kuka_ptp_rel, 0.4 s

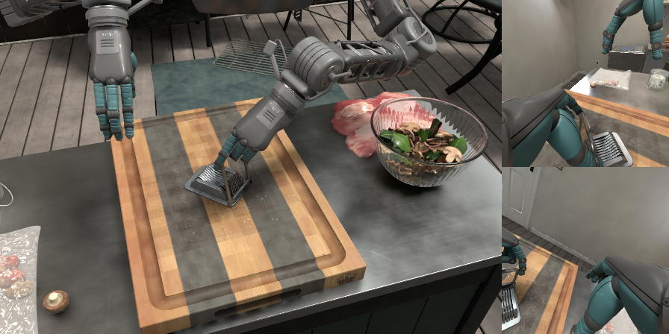R joints 76 59 -57 109 -117 85 -136, 573 -276 257, 0 0 -100, 100 0 0, 96, tips 15 -12 123, 21 106 124, 4 106 125, -13 107 122. L joints 62 15 -58 82 70 -63 28, 572 -103 153, -28 -40 -87, -81 58 -1, 50, tips 16 -3 125, 15 -92 126, 6 -44 66, -10 -41 60. Torso joints 381. Base. Camera 1264 -145 723, -75 8 -66, 11 99 0

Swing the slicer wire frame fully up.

L: PTP_REL {A1 -5.35, A2 -0.04, A3 8.21, A4 -8.14, A5 14.95, A6 1.16, A7 -10.32}
L: GRIP(34.9)
